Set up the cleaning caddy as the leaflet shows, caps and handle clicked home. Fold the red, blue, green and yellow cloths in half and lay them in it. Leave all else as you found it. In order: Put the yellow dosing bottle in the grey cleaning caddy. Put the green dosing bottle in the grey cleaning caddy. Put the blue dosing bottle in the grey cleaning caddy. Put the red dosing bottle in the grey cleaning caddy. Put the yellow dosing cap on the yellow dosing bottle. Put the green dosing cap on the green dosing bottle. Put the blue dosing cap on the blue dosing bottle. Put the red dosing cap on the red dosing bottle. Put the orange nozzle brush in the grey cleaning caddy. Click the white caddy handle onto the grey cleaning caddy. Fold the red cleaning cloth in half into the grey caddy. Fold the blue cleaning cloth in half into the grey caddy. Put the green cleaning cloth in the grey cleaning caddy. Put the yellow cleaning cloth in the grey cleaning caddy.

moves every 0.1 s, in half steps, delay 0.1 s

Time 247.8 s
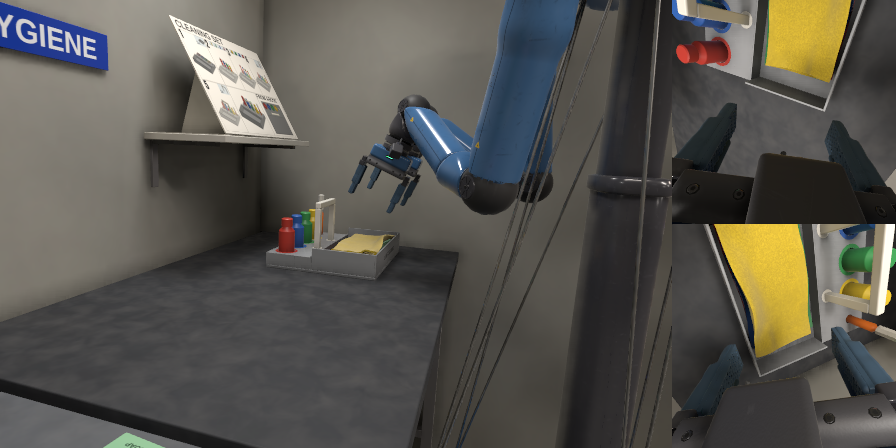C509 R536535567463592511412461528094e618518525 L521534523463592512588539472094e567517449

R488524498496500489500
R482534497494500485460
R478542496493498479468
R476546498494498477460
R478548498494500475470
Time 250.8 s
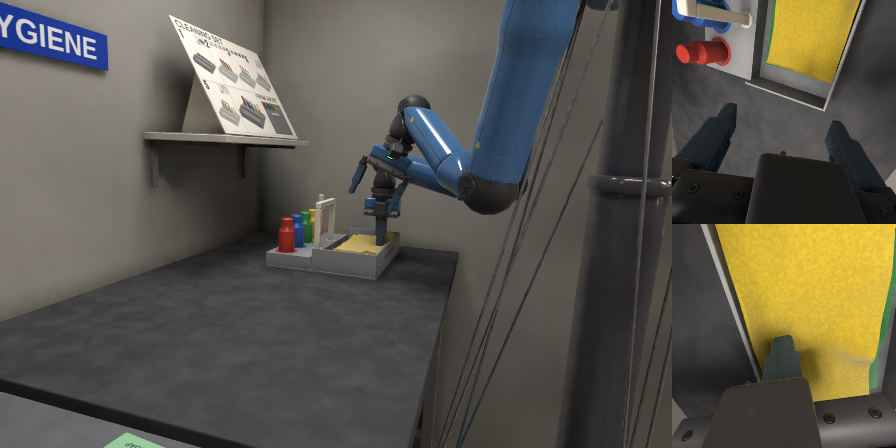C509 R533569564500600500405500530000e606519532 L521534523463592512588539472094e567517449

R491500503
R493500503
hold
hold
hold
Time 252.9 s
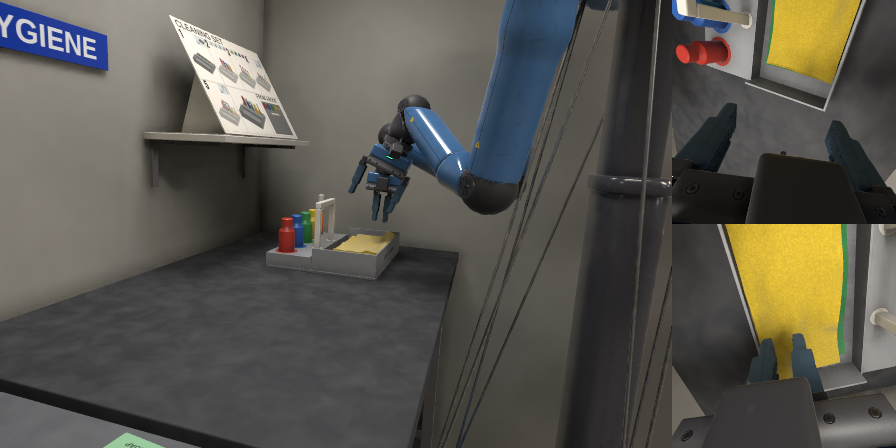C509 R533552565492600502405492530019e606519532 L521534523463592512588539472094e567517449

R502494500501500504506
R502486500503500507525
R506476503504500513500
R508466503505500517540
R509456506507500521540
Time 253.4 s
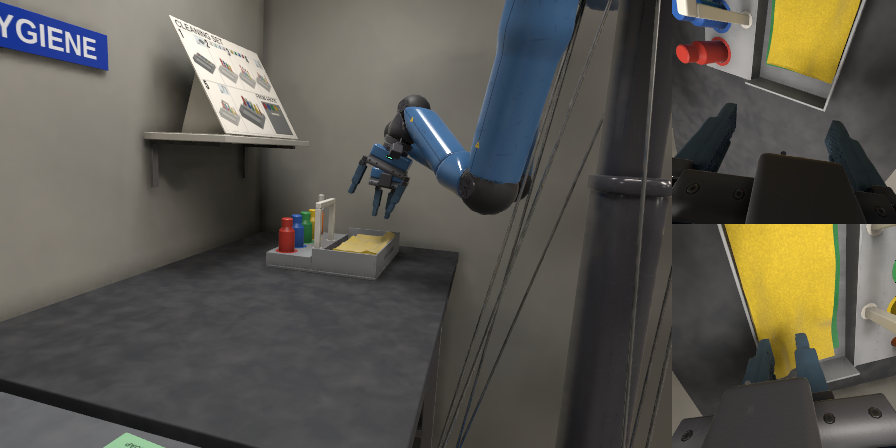C509 R534547565483598505406482529039e610519530 L521534523463592512588539472094e567517449

R511450506508500526540
R509452506508500524535
R508460503507502519526
R506472503504502513500
R504484503503500509500
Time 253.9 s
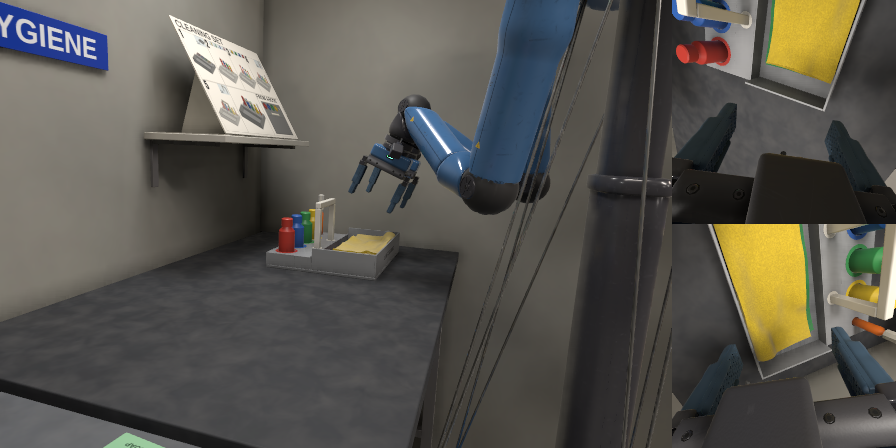C509 R536535567464593511412463529094e618518525 L522534523463592512588539472094e567517449

hold
R500498500
hold
hold
hold
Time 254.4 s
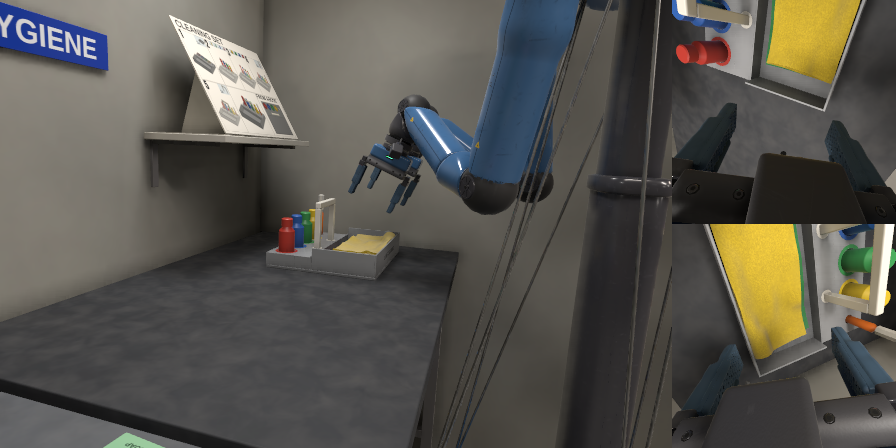C509 R536534567462592512412461528094e619518524 L521534523463592512588539472094e567517449

hold
hold
hold
hold
hold
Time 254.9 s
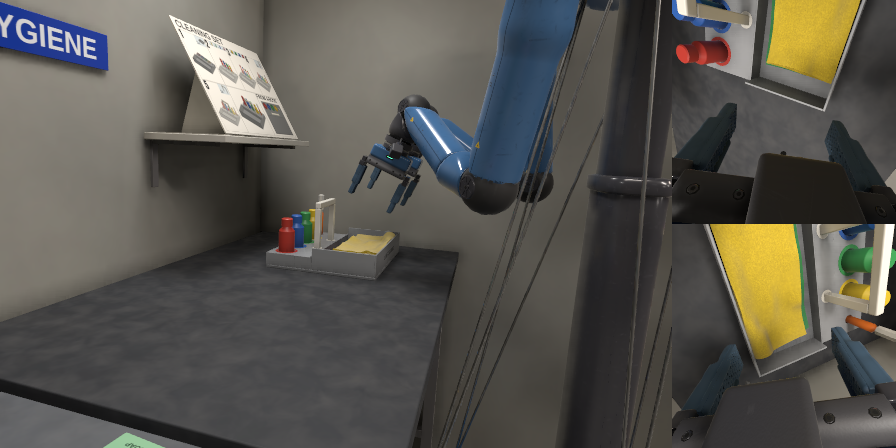C509 R536535567462592511412461528094e619518524 L521534523463592512588539472094e567517449

done
